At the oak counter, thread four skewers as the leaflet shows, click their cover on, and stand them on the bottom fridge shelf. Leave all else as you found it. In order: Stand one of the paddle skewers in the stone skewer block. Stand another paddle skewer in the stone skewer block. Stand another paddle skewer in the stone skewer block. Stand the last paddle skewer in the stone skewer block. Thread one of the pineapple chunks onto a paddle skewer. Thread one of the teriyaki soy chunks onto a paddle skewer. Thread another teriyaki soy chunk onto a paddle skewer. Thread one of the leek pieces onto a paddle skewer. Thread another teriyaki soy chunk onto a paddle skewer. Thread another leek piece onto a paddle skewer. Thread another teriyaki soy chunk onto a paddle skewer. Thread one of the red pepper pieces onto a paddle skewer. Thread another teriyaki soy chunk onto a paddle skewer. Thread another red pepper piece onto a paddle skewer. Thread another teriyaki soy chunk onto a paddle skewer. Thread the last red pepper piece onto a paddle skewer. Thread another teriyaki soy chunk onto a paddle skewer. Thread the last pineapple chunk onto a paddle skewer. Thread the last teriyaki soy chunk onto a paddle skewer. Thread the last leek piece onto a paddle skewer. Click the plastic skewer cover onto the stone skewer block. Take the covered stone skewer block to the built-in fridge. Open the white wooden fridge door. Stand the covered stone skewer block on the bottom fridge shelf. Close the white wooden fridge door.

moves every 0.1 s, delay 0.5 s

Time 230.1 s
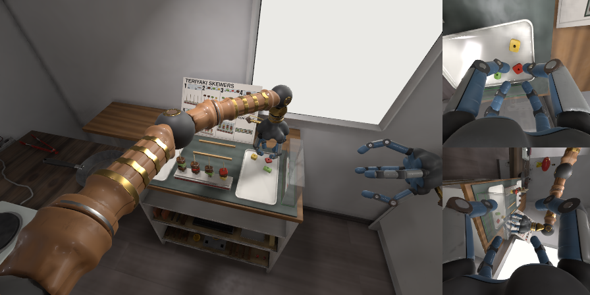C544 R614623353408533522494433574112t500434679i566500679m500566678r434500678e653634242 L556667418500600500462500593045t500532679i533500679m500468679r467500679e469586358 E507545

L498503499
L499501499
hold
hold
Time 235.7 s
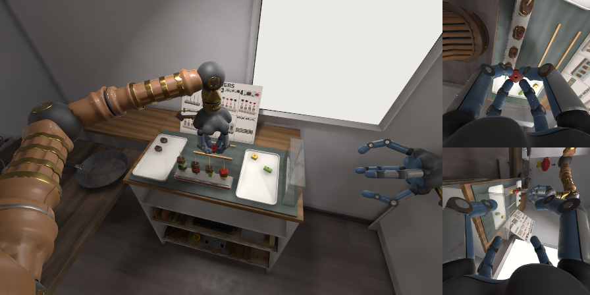C544 R615623353408533522494433574112t500434679i566500679m500566678r434500678e654634242 L493634391500600501426499567025t500521679i522500679m500477679r477500679e398577352 E507545

hold
L498499499
hold
hold
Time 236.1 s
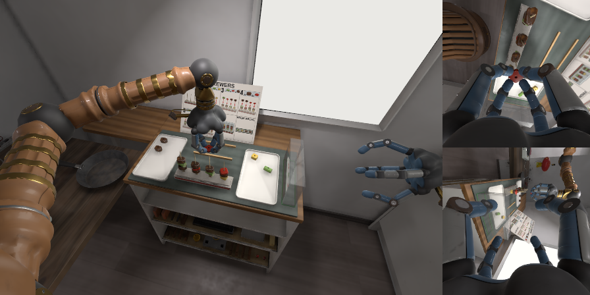C544 R615623353408533522494433574112t500434679i566500679m500566678r434500678e654634242 L489632390500600500424500565025t500521679i522500679m500477679r477500679e394577350 E507545

hold
hold
hold
L499500499
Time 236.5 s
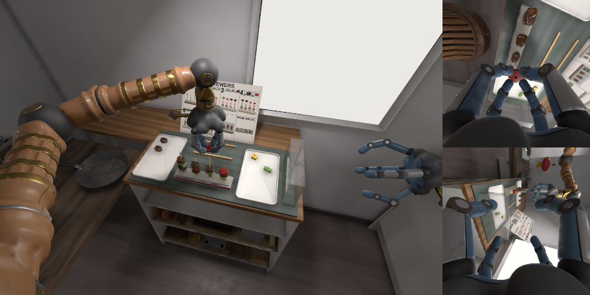C544 R615623353408533522494433574112t500434679i566500679m500566678r434500678e654634242 L489632390499600500424500565025t500521679i522500679m500477679r477500679e394577350 E507545

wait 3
L499506499
L499513500e499506499
L499516500e500508499
L499514499e500508499
L499512499i494501497m501506497r506499497e500508499
L498510499e499505499
L498509499
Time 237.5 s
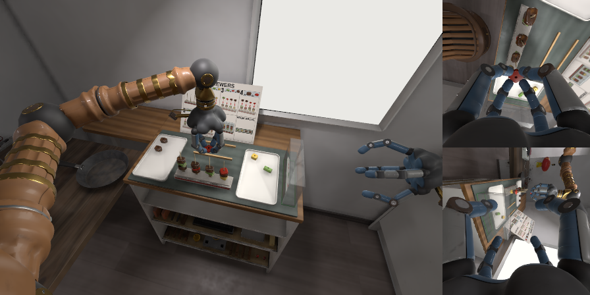C544 R615623353408533522494433574112t500434679i566500679m500566678r434500678e654634242 L489634390499600500424500565025t500521679i522500679m500477679r477500679e394578350 E507545

L499509499
L499511499
L499514498
L498520498
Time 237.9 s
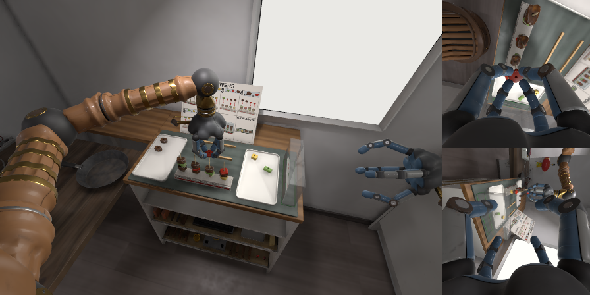C544 R615623353408533522494433574112t500434679i566500679m500566678r434500678e654634242 L489640390499600500424500565025t500521679i522500679m500477679r477500679e394581350 E507545

L498525498
L499524498
L499519498
L498513498
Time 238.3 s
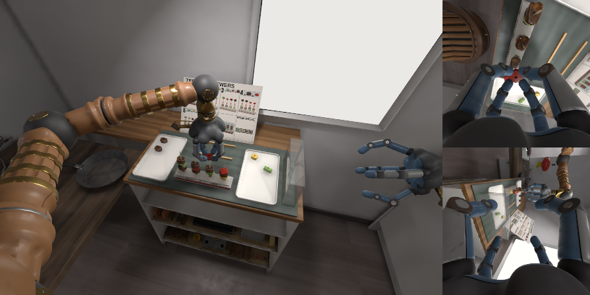C544 R615623353408533522494433574112t500434679i566500679m500566678r434500678e654634242 L489644390499600500424500565025t500521679i522500679m501477679r477499679e394583349 E507545

L498507499e501502500
L499503499e499499500
Li494499497
hold
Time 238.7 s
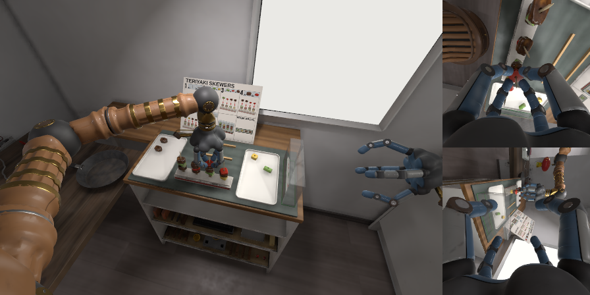C544 R615623353408533522494433574112t500434679i566500679m500566678r434500678e654634242 L489654389499600500424500565025t500521679i522500679m501477679r477499679e394589348 E507545

hold
L499499499
Lt500497499i495500498m500505498r505500498
Lt500499499i498500499m500502499r502500499
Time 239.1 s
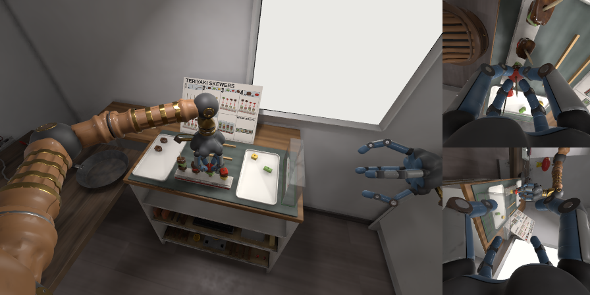C544 R615623353408533522494433574112t500434679i566500679m500566678r434500678e654634242 L489658389499600500424500565025t500521679i522500679m501477679r477499679e394590348 E507545

L499499499t500501500i501500500m500499500r499500500
Lt500501500i501500500m500499500r499500500
Lt500502500i502500500m500498500r498500500
Lt500502500i502500500m500498500r498500500
Lt500506500i505500500m500495500r495500500
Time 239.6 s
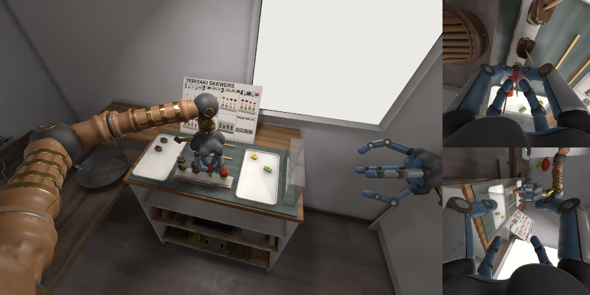C544 R615623353408533522494433574112t500434679i566500679m500566678r434500678e654634242 L489658389499600500424500565025t500521679i523500679m501476679r477499679e394590348 E507545

Lt500509500i508500500m500492500r491500500
Lt500508500m500494500r493500500
hold
hold
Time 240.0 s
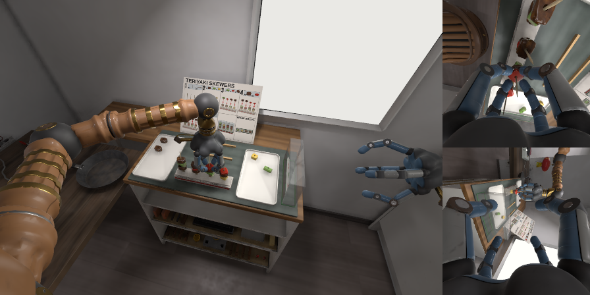C544 R615623353408533522494433574112t500434679i566500679m500566678r434500678e654634242 L489658389499600500424500565029t500523679i524500679m501475679r476499679e394590348 E507545

hold
L499498499
L499491499
L499481499
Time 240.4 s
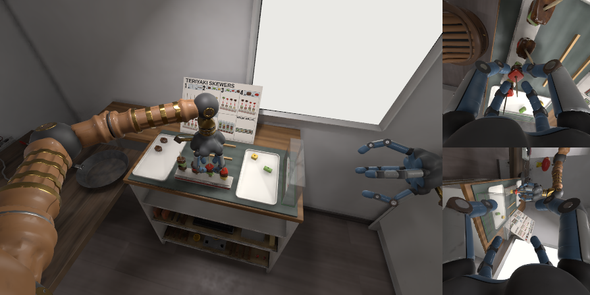C544 R615623353408533522494433574112t500434679i566500679m500566678r434500678e654634242 L489658389499600500424500565046t500533679i532500679m501468679r468499679e394590348 E507545

L499470499
L498461500
L492458503e498478503
L485462509e493478500
L472478518500499499500e487486495
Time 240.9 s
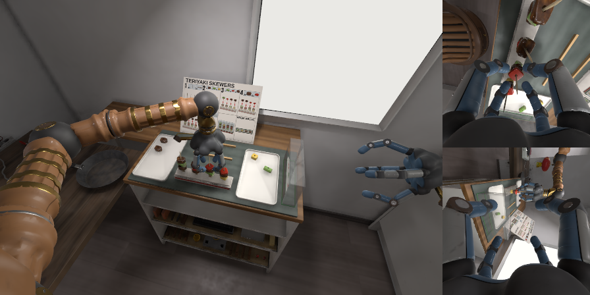C544 R615623353408533522494433574112t500434679i566500679m500566678r434500678e654634242 L489656389499600500424500565046t500533679i533500679m501467679r467499679e394589348 E507545

L460496526e481496490
L454505530500499500500e481500489
L454506530500499500500
L454505529
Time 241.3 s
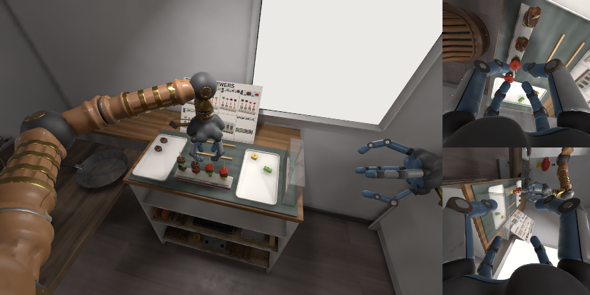C544 R615623353408533522494433574112t500434679i566500679m500566678r434500678e653634242 L487639391499600501424499565046t500533679i533500679m501467679r467499679e392582349 E507545

L454505529
L454505530501499501500e491498494
L454505530e492495495
L455505529501499500500
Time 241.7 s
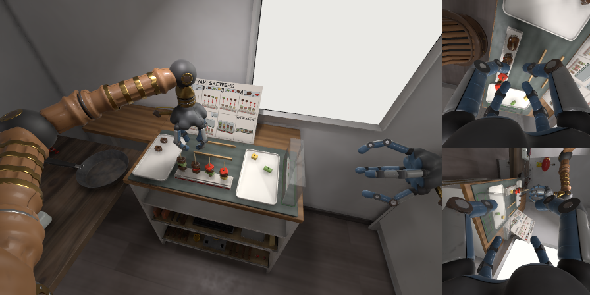C544 R615623353408533522494433574112t500434679i566500679m500566678r434500678e654634242 L470637402500600500423500564046t500533679i533500679m501467679r467499679e385578345 E507545

L455505529501499500500
L457505528
L460506526501499501500e502498501
L466513522e505500504
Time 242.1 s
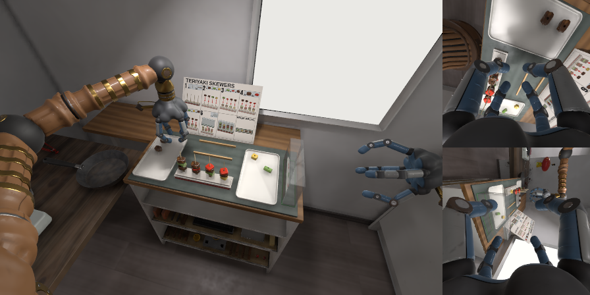C544 R615623353408533522494433574112t500434679i566500679m500566678r434500678e654634242 L450640415500600500423500563046t500533679i533500679m501467679r467499679e379579340 E507545

L472521518501499501500e506507503
L482529511e506514502
L491532505e506515502
L497531501
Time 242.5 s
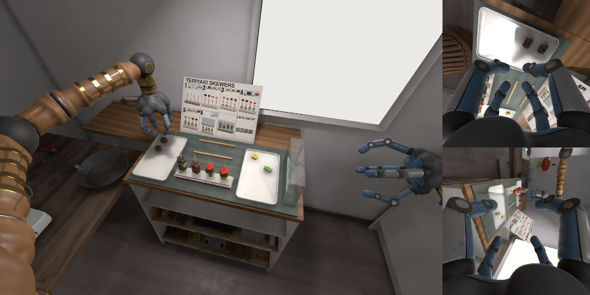C544 R615623353408533522494433574112t500434679i566500679m500566678r434500678e654634242 L431642428501600499422501562046t500533679i533500679m501467679r467499679e377578339 E507545

L500528499501499500500
L500525499
L500523499
L500519499
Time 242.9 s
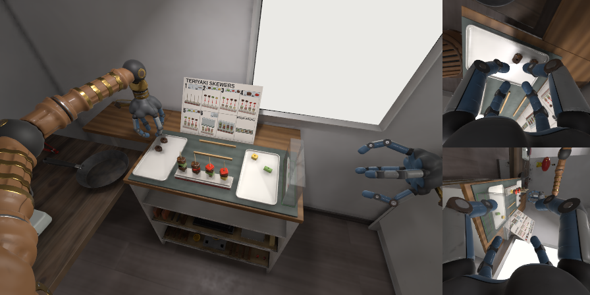C544 R615623353408533522494433574112t500434679i566500679m500566678r434500678e654634242 L421653435500600499421501562046t500533679i533500679m501467679r467499679e378581339 E507545

L500515499
L499512499
L499509499
L500505499
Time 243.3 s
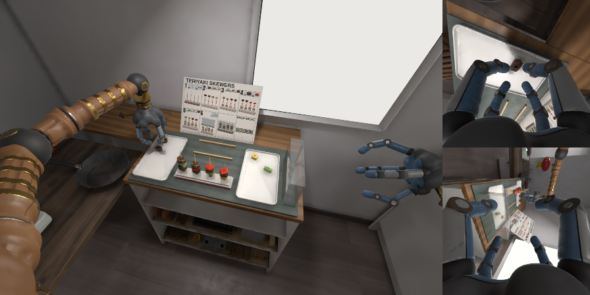C544 R615623353408533522494433574112t500434679i566500679m500566678r434500678e654634242 L420665435500600500421500561046t500533679i533500679m501467679r467499679e379588339 E507545

L500503499
hold
hold
hold
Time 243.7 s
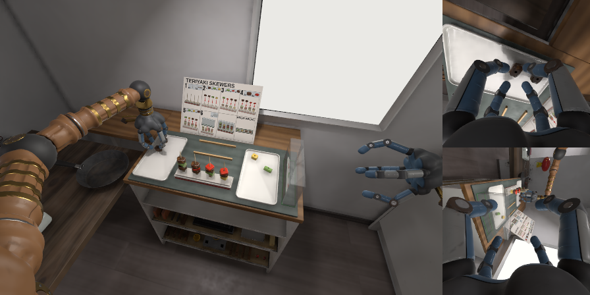C544 R615623353408533522494433574112t500434679i566500679m500566678r434500678e654634242 L420672435500600500421500561046t500533679i533500679m501467679r467499679e380592338 E507545

L499502498500503500500e503498503
L499506499500505500500
L499507499500506500500
L499508499500506500500
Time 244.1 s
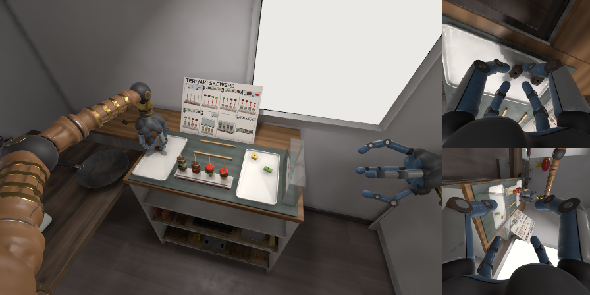C544 R615623353408533522494433574112t500434679i566500679m500566678r434500678e654634242 L420673435500600500421500561046t500533679i533500679m501467679r467499679e381593338 E507545

L499509499501504500500
L500509499501502500500
L499507499500501500500
L499504499
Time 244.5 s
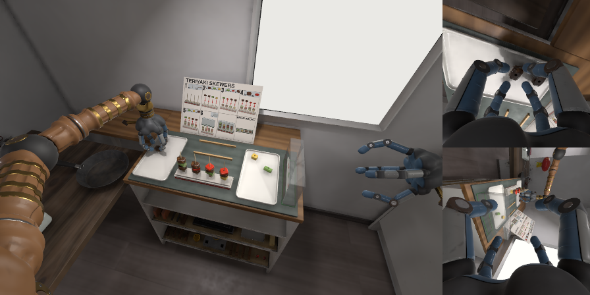C544 R615623353408533522494433574112t500434679i566500679m500566678r434500678e654634242 L420675435500600500424500565046t500533679i533500679m501467679r467499679e381593339 E507545

L500502499
hold
hold
Lt500497500i497500500m499503500r503501500
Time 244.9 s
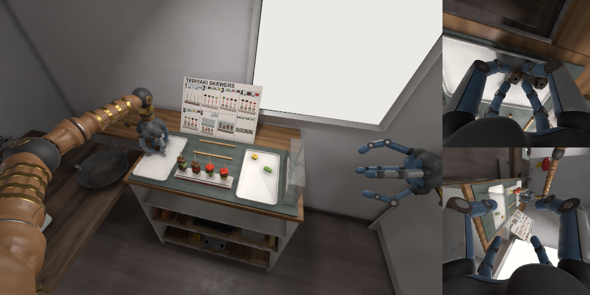C544 R615623353408533522494433574112t500434679i566500679m500566678r434500678e654634242 L420679435500600500427500569046t500533679i533500679m501467679r467499679e381595338 E507545

Lt500491500i491500500m499509500r509501500
Lt500488500i487500500m500512500r512500500
Lt500487500i487500500m500513500r513500500
L499500499t500500499i486500499m500500499r513500499
Lt500495496i496500497m500507496r505500497
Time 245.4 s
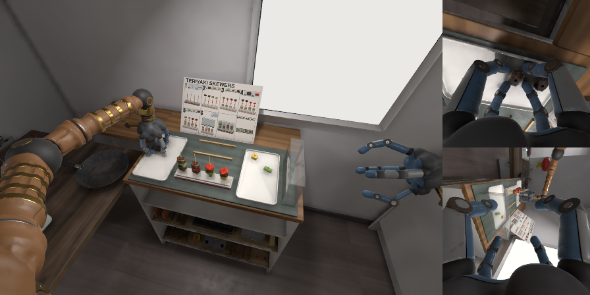C544 R615623353408533522494433574112t500434679i566500679m500566678r434500678e654634242 L420680435500600500428500569046t500533679i533500679m501467679r467499679e382595338 E507545

Lt500491494i493500493m500513492r509500493
Lt500488494i489500491m500517491r513500490
Lm499516492r513500492
Lm499515493
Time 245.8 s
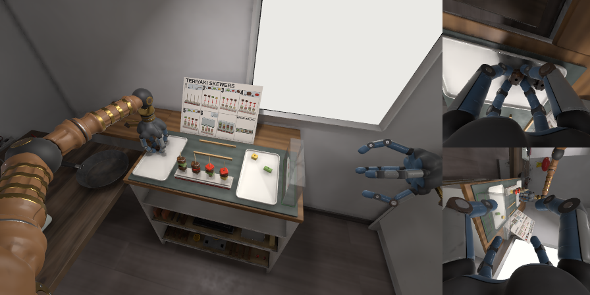C544 R615623353408533522494433574112t500434679i566500679m500566678r434500678e654634243 L420679435500600500428500569034t500526682i523500681m500472682r476500682e382595339 E507545

L499498498t500490496r512499494
L499491499i489501495
L499482499
L500470499e498484503
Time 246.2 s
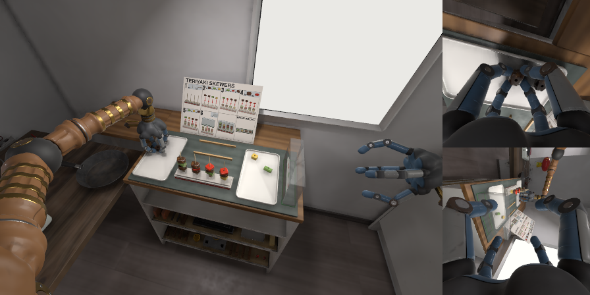C544 R615623353408533522494433574112t500434679i566500679m500566678r434500678e654634242 L420680435500600500428500569033t500525679i523499679m500473679r476500679e382595338 E507545

L500461499e497480503
L500452499500499500500e497477503
L504449497e498475504
L513451491e499477504
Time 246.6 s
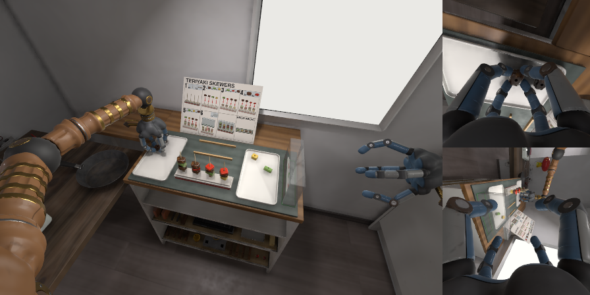C544 R615623353408533522494433574112t500434679i566500679m500566678r434500678e654634242 L420678435500600500427500569033t500525679i523499679m500473679r476501679e381595338 E507545

L524458483499499500500e500482503
L535471477e503490504
L542482473e505497504
L546490470e507500505
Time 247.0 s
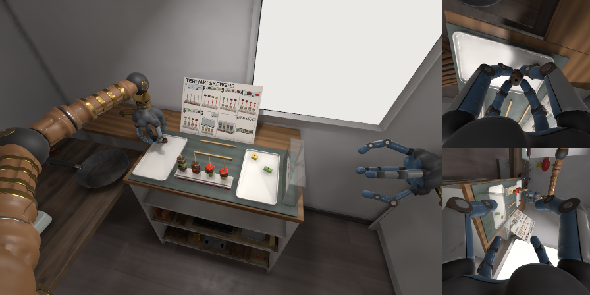C544 R615623353408533522494433574112t500434679i566500679m500566678r434500678e654634242 L420660435500600501427499568033t500525679i523499679m500473679r476501679e378587338 E507545

L546492470499499499500e510502507
L546493470e512503508
L546493470e514500510
L546493470i489502494r512498494e516501511
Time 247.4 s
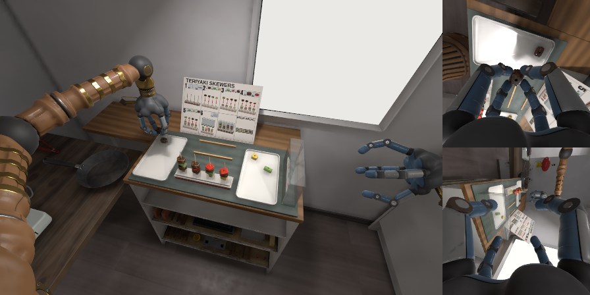C544 R615623353408533522494433574112t500434679i566500679m500566678r434500678e654634242 L433644428499600501426499567033t500525679i523499679m500473679r476501679e377578339 E507545

L546492470e518500512
L546492470499499500500e519499512
L545492470e523499514
L544492471e524499514
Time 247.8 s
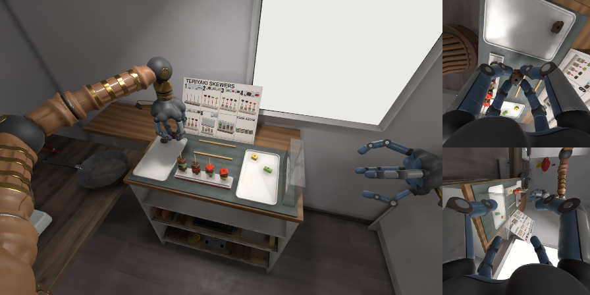C544 R615623353408533522494433574112t500434679i566500679m500566678r434500678e654634242 L455640414500600501425499567033t500525679i523499679m500473679r476501679e380578341 E507545

L542492472
L539492474500499499500
L534494477
L528495480
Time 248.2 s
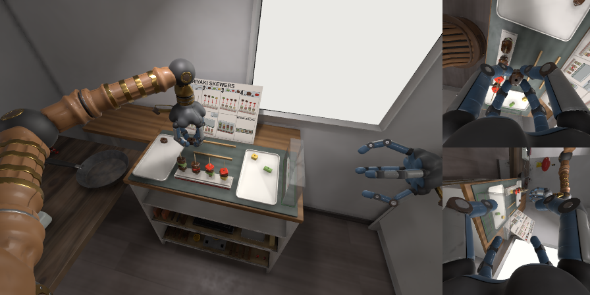C544 R615623353408533522494433574112t500434679i566500679m500566678r434500678e654634242 L473637403499600501425499566033t500525679i522500679m500473679r476500679e385578345 E507545

L524495483e518496508
L519496487
L514497490
L508498493
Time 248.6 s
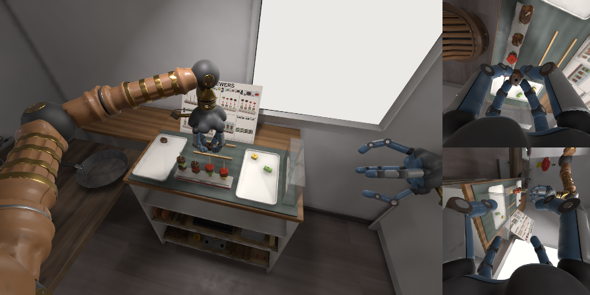C544 R615623353408533522494433574112t500434679i566500679m500566678r434500678e654634242 L492633391499600501424499565033t500525679i522500679m500473679r476500679e395577351 E507545

L504498495
Lt500490495r512497494
hold
hold
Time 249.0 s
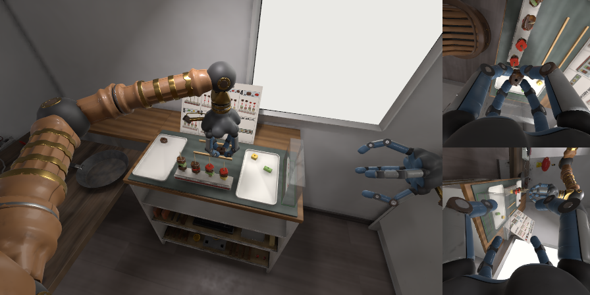C544 R615623353408533522494433574112t500434679i566500679m500566678r434500678e653634242 L502632385499600501424499565033t500525679i522500679m500473679r476500679e403576354 E507545

hold
hold
L499506499
L498513499
L498515499
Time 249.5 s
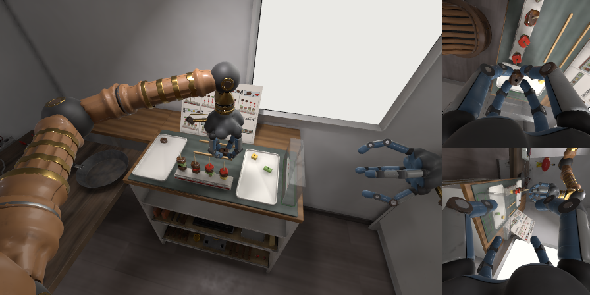C544 R615623353408533522494433574112t500434679i566500679m500566678r434500678e653634242 L504632384500600500424499565032t500525679i522500679m500473679r476500679e405576355 E507545

L498513499
L498511498
L498510499
L499509499
L499509499
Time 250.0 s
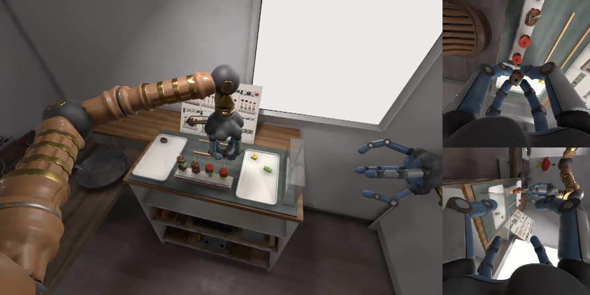C544 R615623353408533522494433574112t500434679i566500679m500566678r434500678e653634242 L504635384500600500424500565032t500525679i522500679m500473679r476500679e404578355 E507545

L499510499
L499512500e502504500
L499518500e501507499
L499523500e503511499
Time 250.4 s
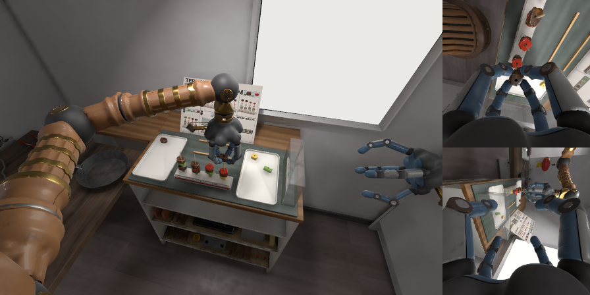C544 R615623353408533522494433574112t500434679i566500679m500566678r434500678e653634242 L504640384500600500424500565032t500525679i522500679m500473679r476500679e404581354 E507545

L499522500
L499518500
L499512499
L499506499
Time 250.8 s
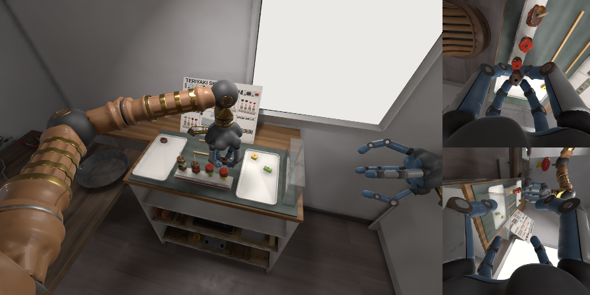C544 R615623353408533522494433574112t500434679i566500679m500566678r434500678e653634242 L504645384500600500424500565032t500525679i522500679m500473679r476500679e404583354 E507545

L499502500
hold
hold
hold
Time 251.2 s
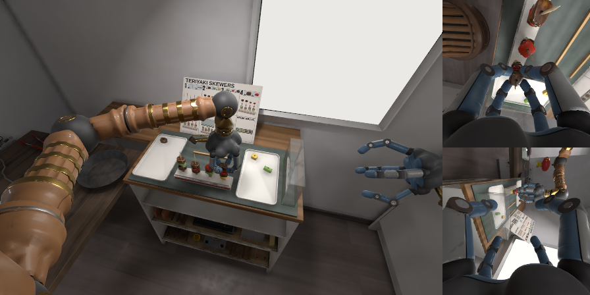C544 R615623353408533522494433574112t500434679i566500679m500566678r434500678e653634242 L504655384500600500424500565032t500525679i522500679m500473679r476500679e404588353 E507545

Lt500495498i495501498m499508497r507499497
Lt500499500i499500500m500501500r501500500
Lt500501500i501500500m500499500r499500500
Lt500502500i501500500m500499500r498500500
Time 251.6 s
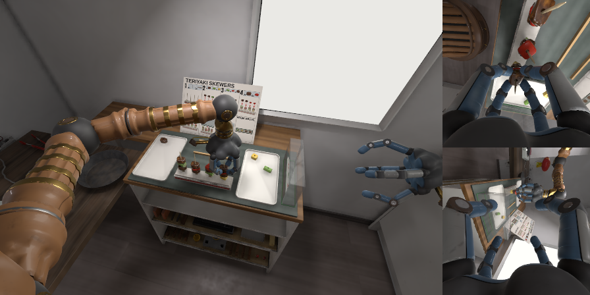C544 R615623353408533522494433574112t500434679i566500679m500566678r434500678e653634242 L504657385500600500424500565032t500525679i522500679m500473679r476500679e404589353 E507545

Lt500502499i502500499m500498499r498500499
Lt500503499i503500499m500498499r497500499
Lt500505499i507500499m500495499r494500499
Lt500504500m500497500r495500500
Lm500499500
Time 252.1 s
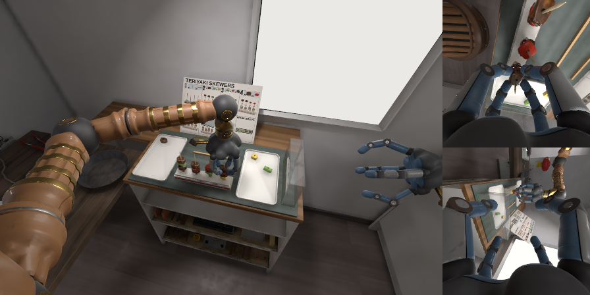C544 R615623353408533522494433574112t500434679i566500679m500566678r434500678e653634242 L504657385500600500424500565036t500526680i524499679m500471680r474500680e404589353 E507545

Li502501501
L499494499
L499486499
L499476499
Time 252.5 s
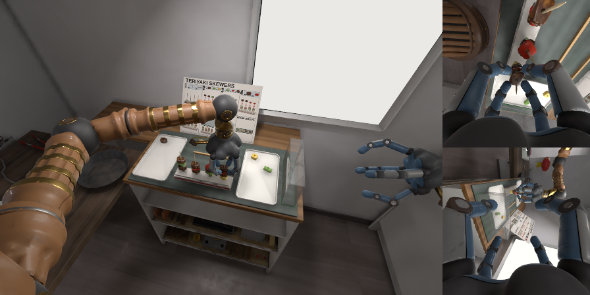C544 R615623353408533522494433574112t500434679i566500679m500566678r434500678e653634242 L504657385500600500424500565043t500531679i528499678m500468679r471500678e404589353 E507545

L499467499
L502464501e506478506
L508468507499502500500
L516484516499503500500
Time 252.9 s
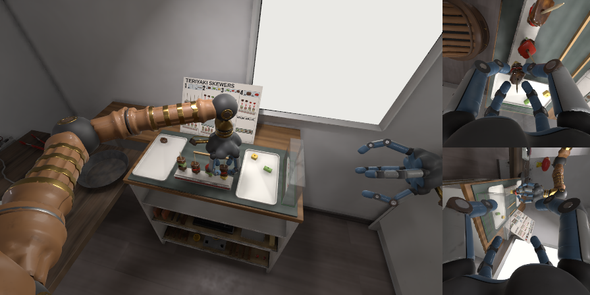C544 R615623353408533522494433574112t500434679i566500679m500566678r434500678e653634242 L504655384500600500424500565045t500532679i532500679m500468679r469500679e404589353 E507545

L524507525500503500500
L529523530500504500500
L529527530501504500500
L528525528501503500500e538507506
